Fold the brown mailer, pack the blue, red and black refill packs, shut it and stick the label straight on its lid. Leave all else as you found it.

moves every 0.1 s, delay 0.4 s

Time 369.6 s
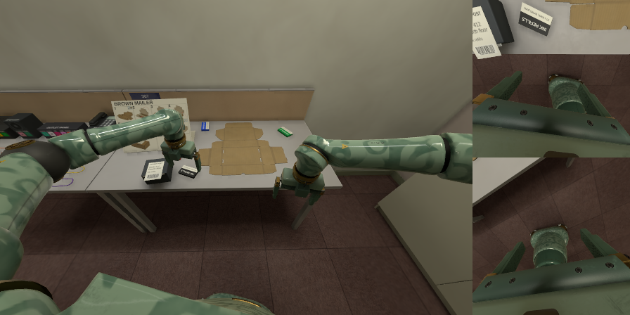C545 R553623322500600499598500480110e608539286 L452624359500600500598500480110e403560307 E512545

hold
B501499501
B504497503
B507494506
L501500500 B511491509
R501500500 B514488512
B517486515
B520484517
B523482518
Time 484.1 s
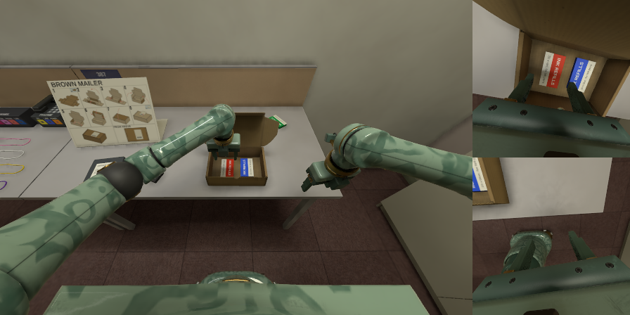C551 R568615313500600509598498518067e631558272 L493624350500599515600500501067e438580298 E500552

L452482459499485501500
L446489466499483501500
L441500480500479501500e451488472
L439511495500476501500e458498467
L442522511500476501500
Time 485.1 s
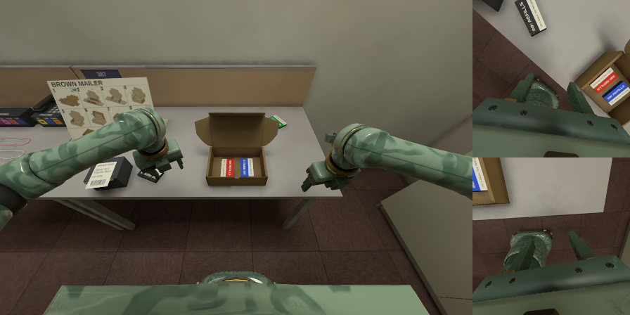C551 R568615313500600509598498518067e631558272 L447613326490598515584501554067e392568282 E500552

L456523522503475502500
L461512509502476502500
L473504501502484501500
L489501499
L498500499501499500500
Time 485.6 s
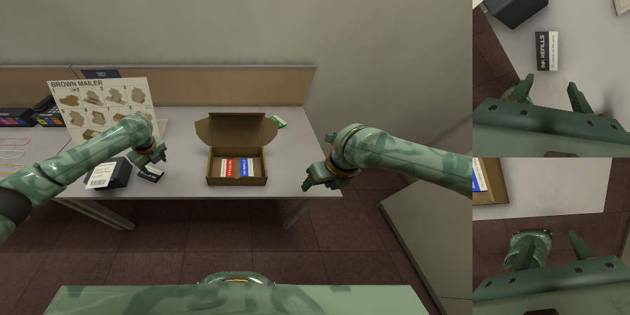C551 R568615313500600509598498518067e631558272 L423630342482598510554501584067e392573277 E500552

hold
L500500500500500500504
L499510501
L496522503
L495528503
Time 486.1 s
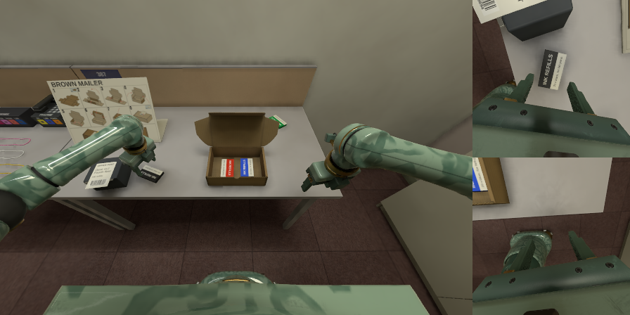C551 R568615313500600509598498518067e631558272 L414632343479597509537500593067e390573276 E500552

L494527503
L496523502
L496519501
L498512501
hold
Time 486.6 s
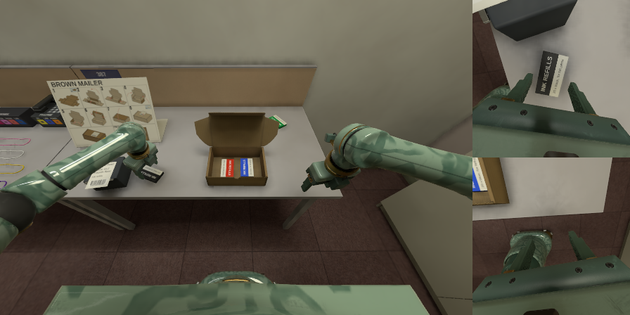C551 R568615313500600509598498518067e631558272 L413641344479597508537500593071e392576276 E500552

hold
hold
hold
L499500499500500500497
L500500499500500500496
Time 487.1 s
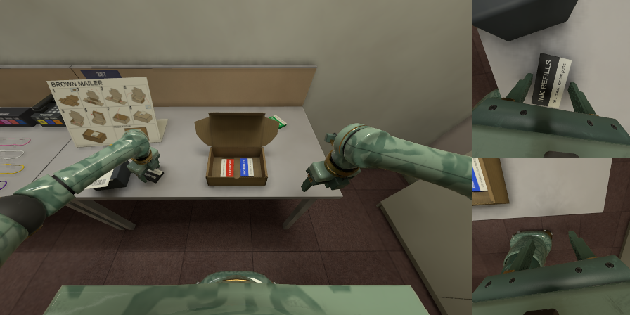C551 R568615313500600509598498518067e631558272 L411648345479597509537500593071e395579276 E500552

hold
L500499500500500500497
hold
L500499500500500500497
hold
L500500499500500500497
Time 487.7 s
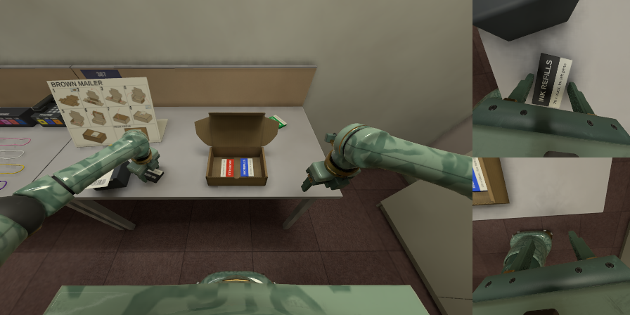C551 R568615313500600509598498518067e631558272 L411648345479597509537500593067e394579276 E500552

hold
L500500500500500500497
L500499500
hold
hold
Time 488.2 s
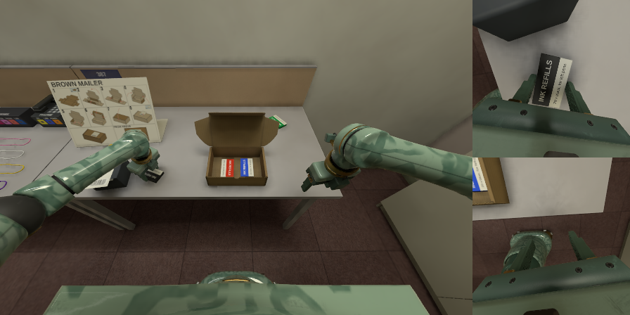C551 R568615313500600509598498518067e631558272 L411648345479597508537500593058e394579276 E500552

hold
L502485499
L505470498
L509460497500501500500
L514460497500503500500
L530465497500511500500
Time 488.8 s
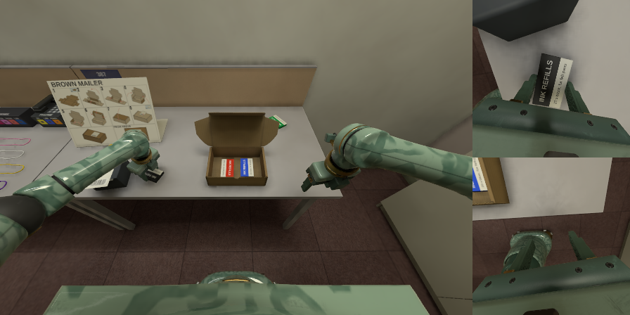C551 R568615313500600509598498518067e631558272 L411648345479597508537500593055e394579276 E500552

L547471496500520500500
L557476492500525500500
L560479488499527500500
L560483487499529500500
L561487487500530500500
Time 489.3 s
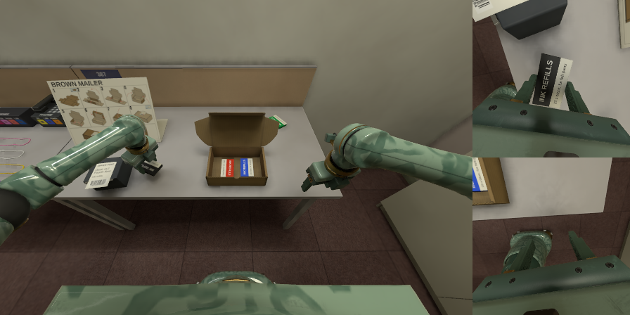C551 R568615313500600509598498518067e631558272 L418631344480597510543499590055e392574277 E500552

L562491490500530500500e528509517
L562494496500529500500e535511519
L562498505500527500500e542510520
L562500514500525500500e547508521
L558501523500521500500e550505519
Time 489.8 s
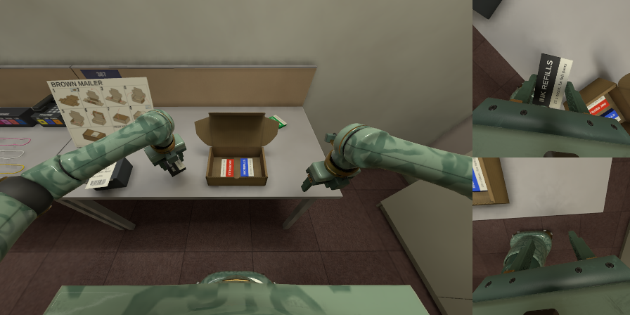C551 R568615313500600509598498518067e631558272 L449621339487597518581500559055e399574285 E500552

L554504528500518500500
L544512527500514499500
L532522521500510499500
L516533512
L505540505
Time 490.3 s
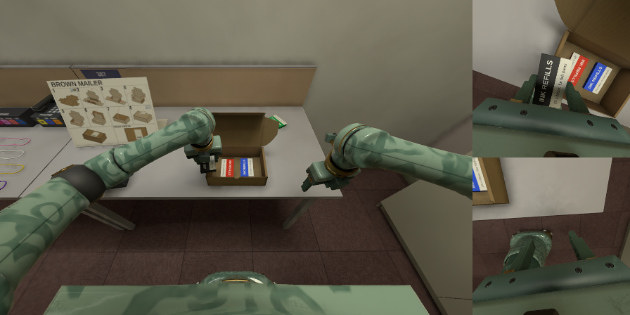C551 R568615313500600509598498518067e631558272 L481620343496597522599501516055e421578295 E500552

L499538501501500499500
L498530500
L498523500
L499517500
L499509500
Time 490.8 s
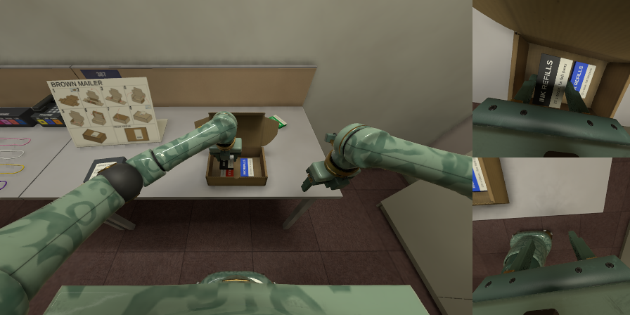C551 R568615313500600509598498518067e631558272 L495633352499598522600501500055e438582297 E500552

hold
hold
R494495518503494504503 L499502499500500500512
R488489537507487508500 L499499499
R483484551510482512500 L499484500
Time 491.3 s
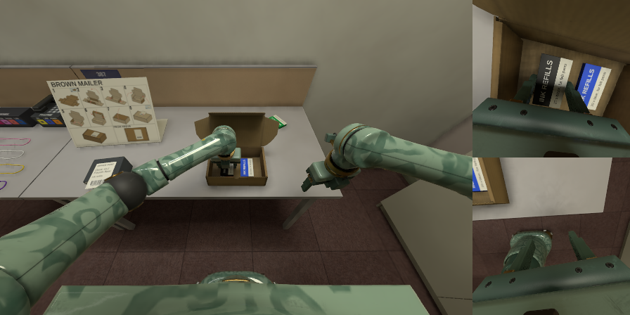C551 R568615313500600509598498518067e631558272 L495643352500597523600500500055e439586294 E500552

R480481558511480514500 L500467501
R479480563512478515500 L500455501
R478480563513478515500 L498450500
R478479562514478515500 L494448492500502500500
R478479561513478514500 L488447484501504499500
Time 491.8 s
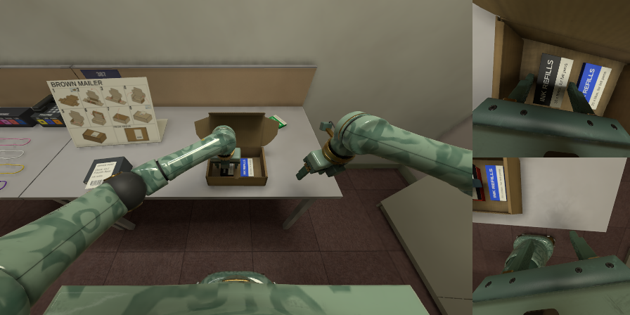C551 R564611325488598516594506532070e629559274 L495642352500597523600500500067e439585294 E500552

R479484556512480513500 L480449478502507497500
R478492548510484511500 L471451479503511495500
R477507532507491507500 L461460490505516494500
R476521518 L454468505506521492500
R478528510 L454482522507524491500
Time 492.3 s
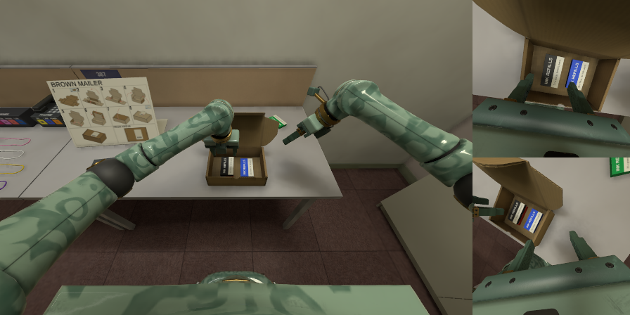C551 R553601358456586523571518568070e617564286 L492616349502597524600499497067e432578298 E500552

R481526507 L457492535508526490500
R489516504 L465500545510529489500
L476502548511531488500
R500500500 L492504542511529488500
L506506532509524490500
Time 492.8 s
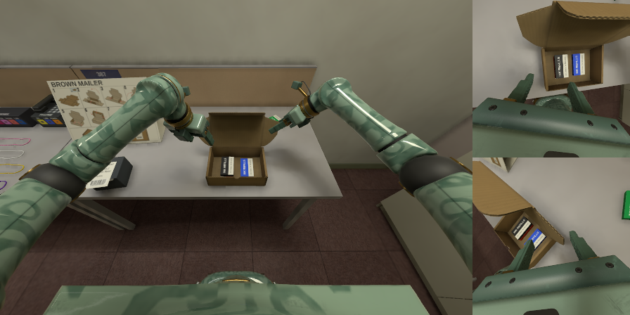C551 R542606373443579523557518580070e602570295 L473598348522593530593489466067e409575291 E500552

L516515521506515494500
L520523513
L521527508
L519525506
L512516503
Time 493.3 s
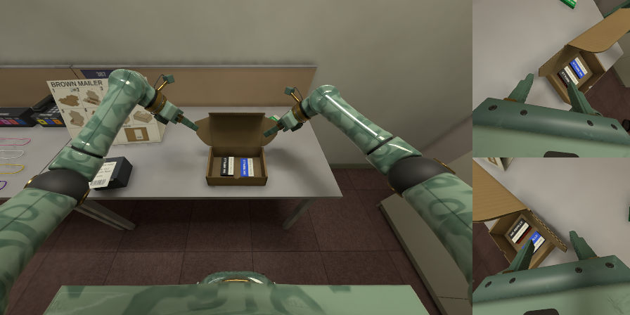C551 R539611374443579524558518580070e599572295 L464599370554580525561482423067e412578291 E500552

hold
L501500500
hold
hold
R499499497500505499460 L502498496500495501460
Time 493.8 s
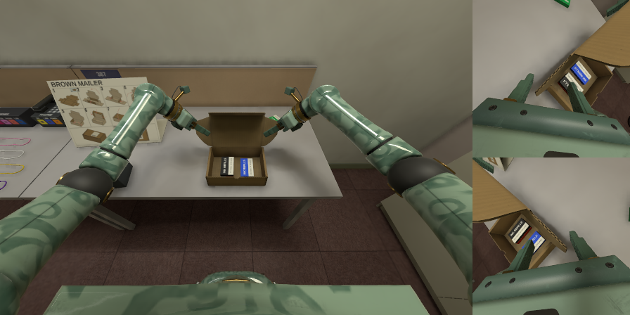C551 R539611374443579524558518580070e599572295 L472610375557579524557483420067e421581293 E500552

R496498493500510498460 L503498492500489502460
R495497490500513497460 L504498490500486503460e495511489
R492497490500514497470 L507498490500486503490e498510491
R493498492501516497500 L507499492500484503487e499509492
R495500492501519496500 L506499493501481504500e500509493
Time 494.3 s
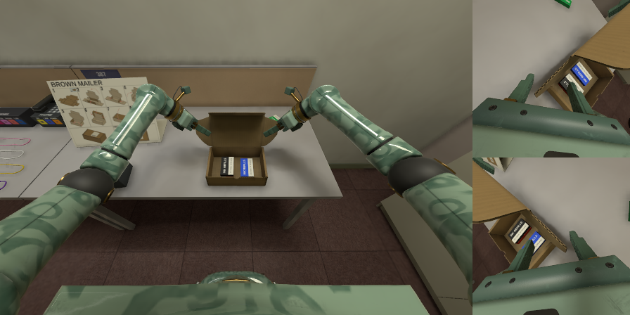C551 R538611374444579525560517578058e600572295 L473610374556579525560483421052e421581293 E500552

R496501493501522495500 L504500494502478505500
R495501494501523495500 L505500495502477505500
R495501495502523495500 L505500496503476505500
R495501495502524495500 L505501495503476505500
R495502494503524496500 L505501494504477504500
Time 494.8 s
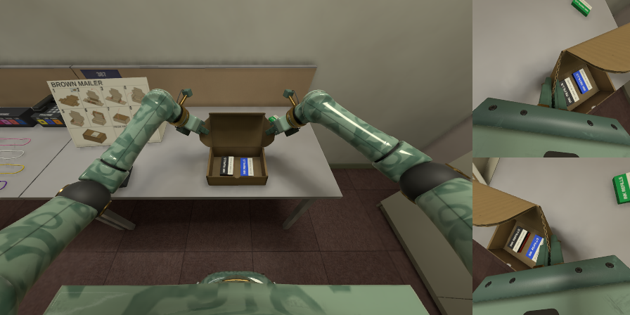C551 R536610370458581540580513559002e605572292 L475610370542582540580488442002e419587288 E500552

R495502494505523496500 L504502494506478504500
R496503492509519498500 L504503492510480503500
R497505489513515499500 L503505489514484501500
R498507486517511500500 L501507487518489500500
R498509485520507500500 L500509486520493500500
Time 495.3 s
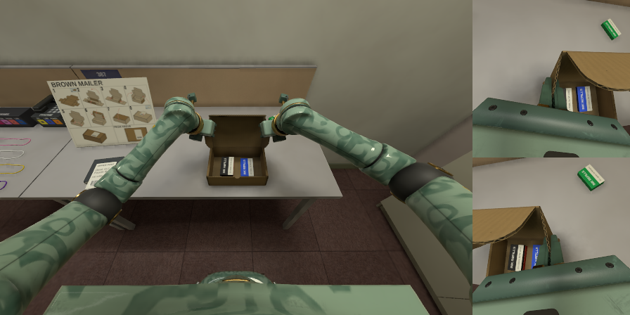C551 R534609367486581557598503519002e600574294 L478609368514581557598497480002e425591286 E500552

R499510485521503500500 L499511485522496500500
R500512484522502500500 L499512485522498500500
R501513485521501500500e505516482 L498514486522499501500e483508478
R500513486521500500500e502513485 L498514487521499501500e487506481
R500514489520500500500e498513486 L498515489521499501500e493506483
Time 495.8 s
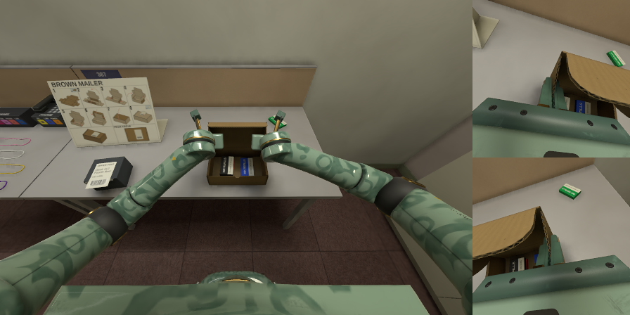C551 R532611361504560580600501494002e596584289 L479611362496561579600499506002e427600277 E500552

R501514490519501500500e494514487 L498515490520499500500
R501514490518501500500e492514488 L498515491519499500500
R500512491516500499500e491512490 L498513492517499500500
R500507494509500500500e494507494 L499509495510499501500
L499504498
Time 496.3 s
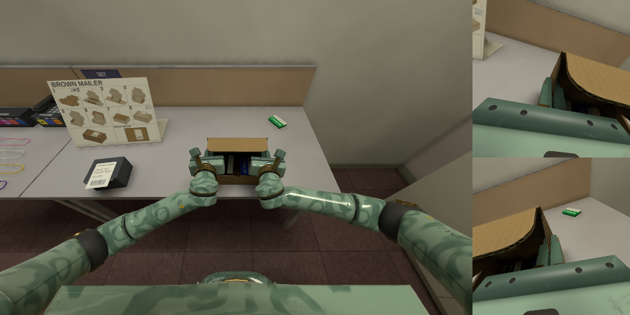C551 R532617354504522598600504495002e597593279 L480617354495522597600496506002e419604265 E500552

hold
hold
L500500500500500500500
hold
R500500500499500500500
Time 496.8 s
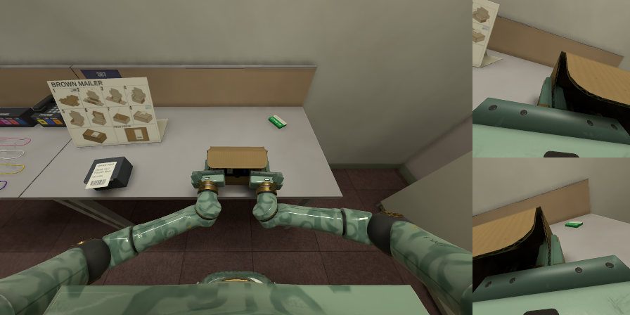C551 R532622350505497600600505496002e594598275 L480621351496498600600495504002e420607261 E500552

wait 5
L500499500500500500540
L500499500500500500540
L500500500500500500540
L500500500500500500540
L500500500500500500540
R500500500 L500499500500500500525
hold
hold
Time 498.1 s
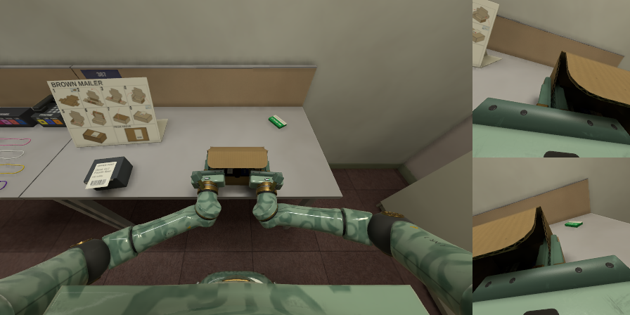C551 R532622350505497600600505496002e594598275 L480621350496498600600495504020e420607261 E500552

L499499500
L499500491500499500500
L500501476
L496501465
L490499461e483501476
L478495470498502502500e468491482
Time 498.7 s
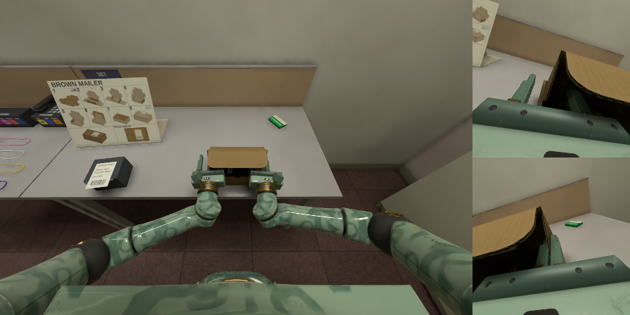C551 R532622350505498600600505496002e594598275 L480621350496498600600495504060e420607261 E500552

L465490485494506506500e452478491
L464486499489511512500e443464503
L477485506484517518500e445454515
L489485507480521521500e453449522
L493485506478522522500e460445525
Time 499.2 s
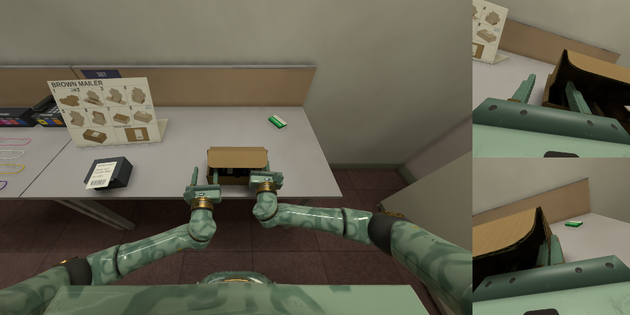C551 R532622350505498600600505496002e594598275 L475621335497500600600496503060e413607251 E500552

L494483505478522522500e468443526
L495482504478522522500
L496481503478522521500
L498479503478522522500
L501477503478522522500
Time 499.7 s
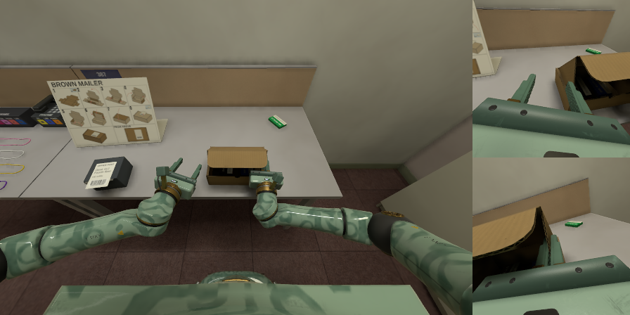C551 R532622350505498600600505496002e594598275 L464614336521532592593523471060e387584258 E500552

L505476502478523522500
L511475502477523522500
L518475502477523522500
L530477503478522522500
L543482503480520521500
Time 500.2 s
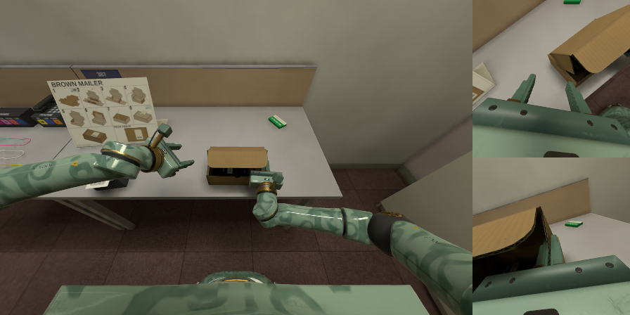C551 R532622350505498600600505496002e594598275 L462604338531573561561534428060e381558272 E500552

L554489503483517518500
L559498502488513513500
L560507501492508508500
L559513500495505505500
L547519500498502503500
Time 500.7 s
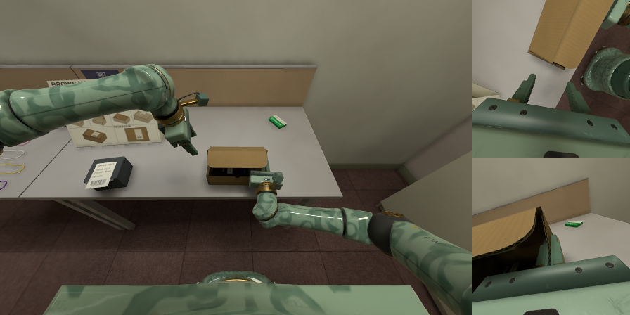C551 R532622350505498600600505496002e594598275 L474593339514598517516515402060e402541297 E500552

L529526500500501501500
L512529501
L504529501
L501521500
L500510499
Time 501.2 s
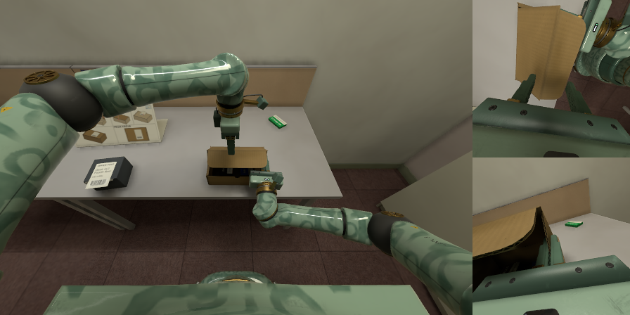C551 R532622350504498600600505496002e594598275 L503597340500600501500501400060e437538310 E500552

hold
hold
R500500500499500501540
R500500500499500500540 L500500500
R500499500500500500540
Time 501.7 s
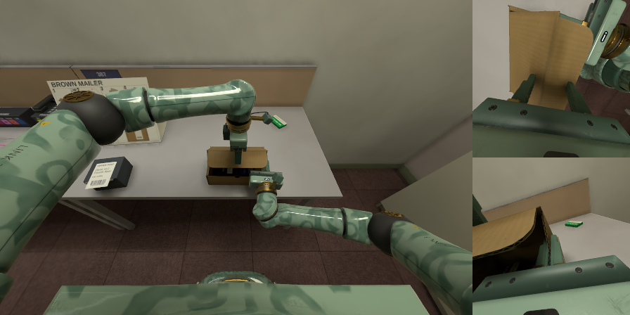C551 R532622350504498600600505496002e594598275 L506608340500600501500501400060e441546310 E500552

R500499500500500500540
R500499499500500500533
hold
hold
R500500490
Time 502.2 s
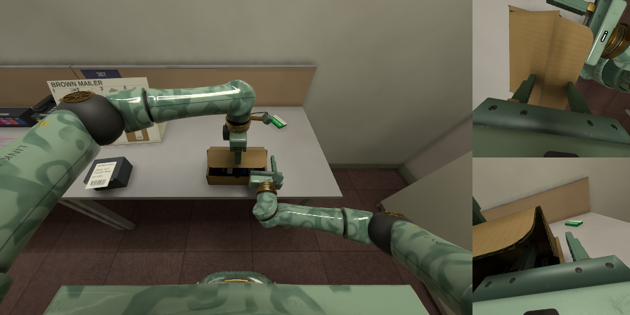C551 R532622350504499600600505496057e594598275 L506608340500600501500501400060e440546310 E500552

R499500475
R503500463
R511499460e516504479
R527496469e529494483
R545493484500499499500e543480487
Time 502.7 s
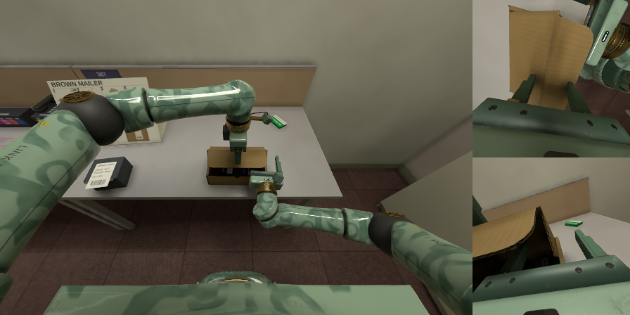C551 R532622349504499600600505496090e595598274 L506608340500600501500501400060e440546310 E500552

R543492496495492494500
R525492504488482487500
R507494505483475483500
R501496503481473481500
R500498499481473481500e530441507
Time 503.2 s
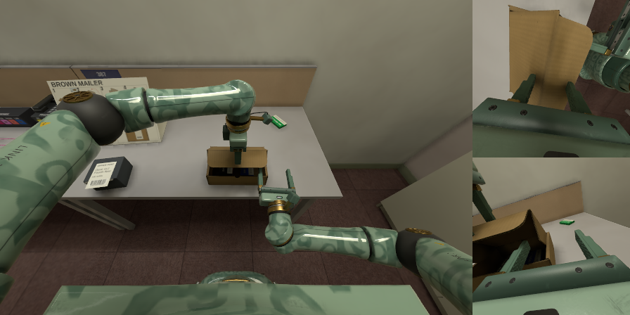C551 R542620333504499600600504496090e607597265 L506608340500600501500501400060e440546310 E500552

R500499497481472481500
R501501495481472481500
R500503493481472480500
R499504492481472481500
R498504493480471481500e486443533
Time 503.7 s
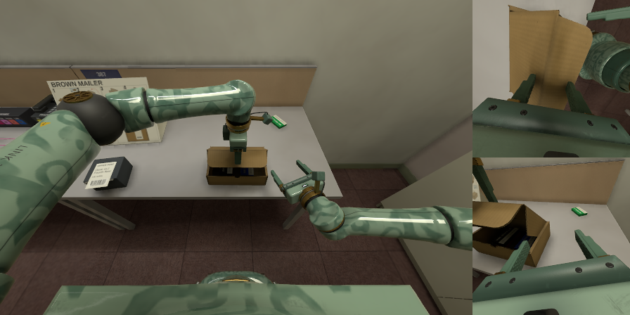C551 R549618334468531590590481538090e629569268 L506608340500600501500501400060e440546310 E500552

R498502497483476484500e476443538
R498501502488483488500
R500501505492488490500e467458532
R500501506493490491500e473471523
R499501504493490492500e477483518
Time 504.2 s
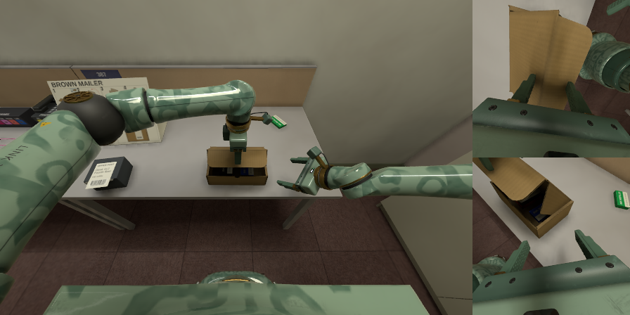C551 R549620330449570550551477583090e631542276 L506608340500600501500501400060e440546310 E500552

R497501509492489491500e479492517
R494499519492488491500e483507516
R491498524491487492500e485519516
R490498527491488493500e481523518
R487499534493490494500e474526521
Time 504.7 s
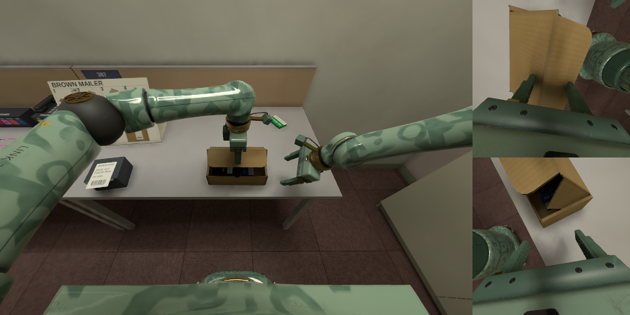C551 R548621332454585526526486595090e617524290 L506609340500600501500501400060e440546310 E500552

R484501539495492495500e466525523
R482510527497496497500
R482518510
R489515500
hold
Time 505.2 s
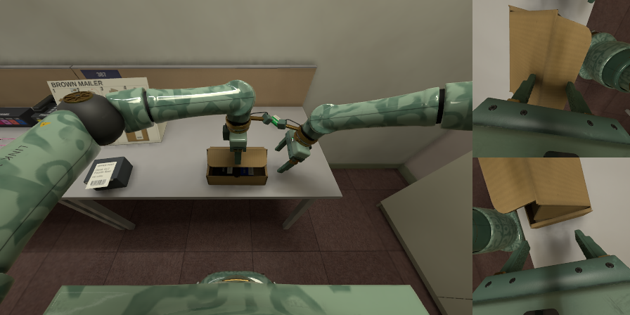C551 R544621346463593504504498600090e607532299 L506608340500600502500502400060e440546310 E500552

R500500500
hold
R500501500
R497506500
R493511500
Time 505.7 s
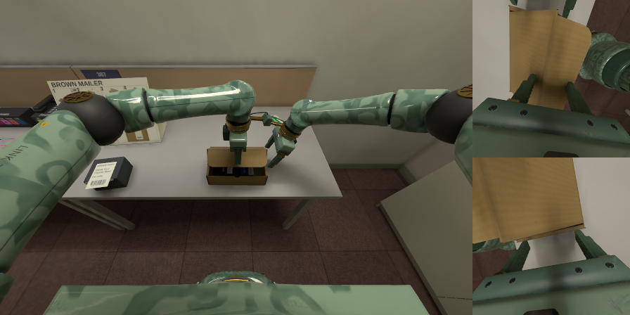C551 R537626352465594500500501600090e597539305 L506609340500600502500502400060e440546310 E500552

R494513499
R497512499
R499511500
R500511500
R500512500 L500500500499500500500
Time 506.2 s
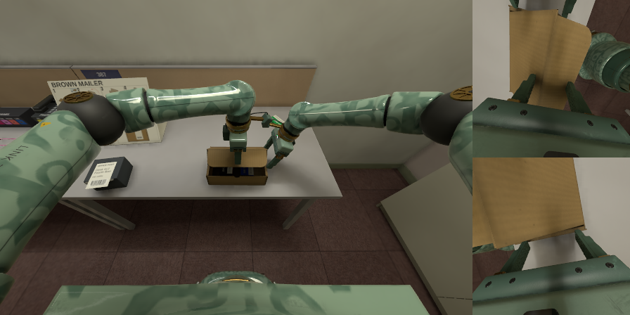C551 R536629353465594500500500600090e596541305 L506609340500600501500501400060e440546310 E500552

hold
hold
L499504502505500500500
L498508503511500500500
L498512504514500500500
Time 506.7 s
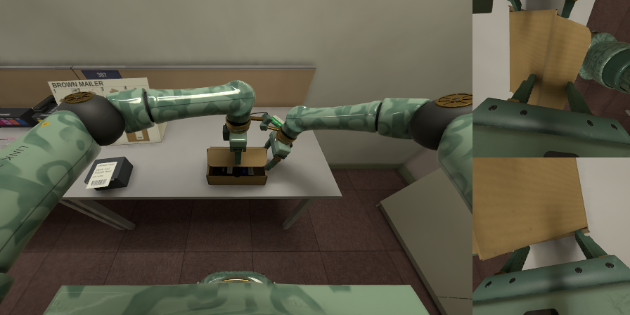C551 R535632353464593499500501600090e595544306 L506609341500600502500502400060e440546311 E500552

L499514505513500500500
L499517508510500500500
L499520511507500500500
L499522512
L499521510503500501500
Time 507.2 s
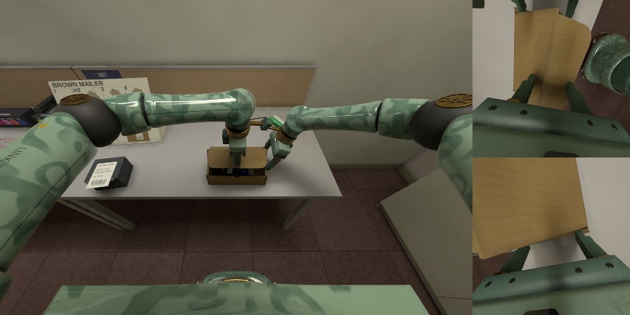C551 R535632353464593499501501600090e595544306 L506611341500599514500514401060e438548310 E500552

L499520506507500501500
L499521501510500500497
R500512499 L499521497504500500509
L500518495497500500500
L500512497495500500500
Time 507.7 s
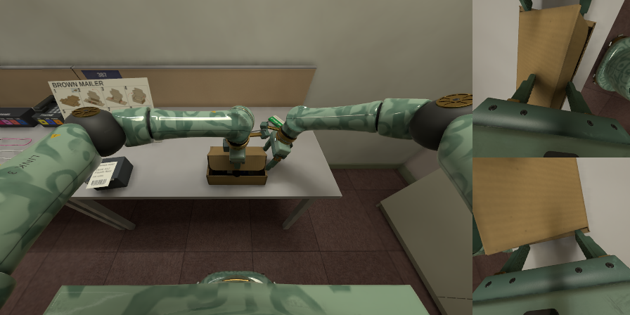C551 R535632353464593500501501600090e595544306 L506619345500597526500526403060e438553310 E500552

hold
hold
hold
hold
L500502498493500500500
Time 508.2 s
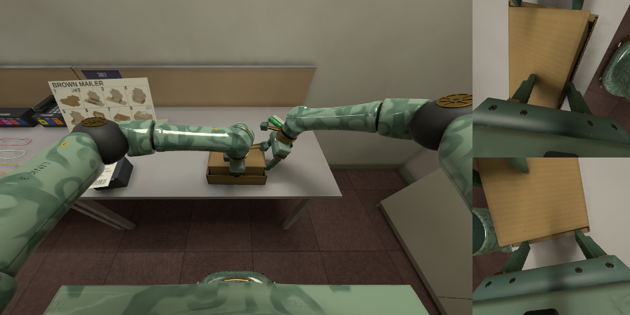C551 R535632353464593500501500600090e595544306 L506627342500595531500531405060e438558308 E500552

L500502495487500500500
L500502493483500500500
L500501491483500500500
L500500490483500500500
L500499490484500500500
L501499491484500500500
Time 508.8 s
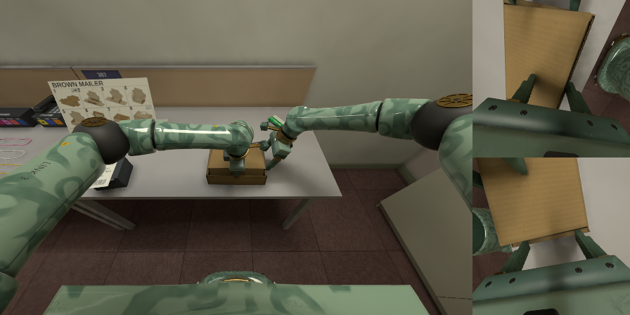C551 R535632353464593500501500600090e595544306 L506627341500597524500524403060e438558308 E500552

L500501492485500500500
L500506495490500500500
L500511498495500500500
L500514499
L500513499
